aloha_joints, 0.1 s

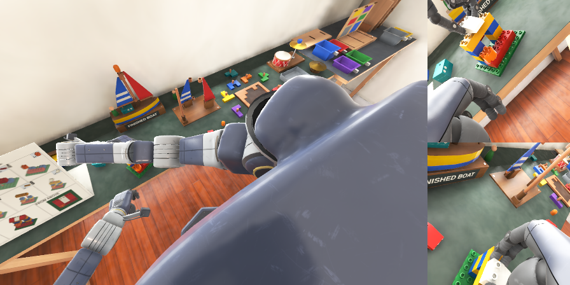R joints -27 58 -30 29 -8 -102 120, 562 -21 106, 2 -2 -100, 15 -99 2, 25, tips 14 26 124, 23 66 125, 5 66 125, -10 42 56, -22 41 51. L joints 66 48 -128 107 7 -49 53, 378 99 44, 0 0 -100, -91 42 0, 42, tips 15 -18 124, 24 -75 125, 6 -76 125, -10 -41 66, -21 -39 60. Torso joints 631. Base. Camera 74 -48 726, 34 -37 -86, -73 -68 0
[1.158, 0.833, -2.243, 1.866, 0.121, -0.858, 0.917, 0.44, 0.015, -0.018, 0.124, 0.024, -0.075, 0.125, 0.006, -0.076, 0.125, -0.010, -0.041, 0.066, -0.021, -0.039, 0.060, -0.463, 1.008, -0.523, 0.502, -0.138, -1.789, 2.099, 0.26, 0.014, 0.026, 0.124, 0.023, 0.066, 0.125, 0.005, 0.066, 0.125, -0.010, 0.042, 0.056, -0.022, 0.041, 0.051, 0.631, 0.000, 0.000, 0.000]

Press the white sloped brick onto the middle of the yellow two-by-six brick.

[1.153, 0.837, -2.236, 1.866, 0.130, -0.860, 0.914, 0.44, 0.015, -0.018, 0.124, 0.023, -0.075, 0.125, 0.006, -0.076, 0.125, -0.010, -0.041, 0.066, -0.022, -0.039, 0.059, -0.472, 1.007, -0.521, 0.459, -0.129, -1.759, 2.105, 0.10, 0.020, 0.066, 0.106, 0.021, 0.045, 0.118, 0.005, 0.045, 0.116, -0.011, 0.042, 0.057, -0.021, 0.041, 0.051, 0.630, 0.000, 0.000, 0.000]
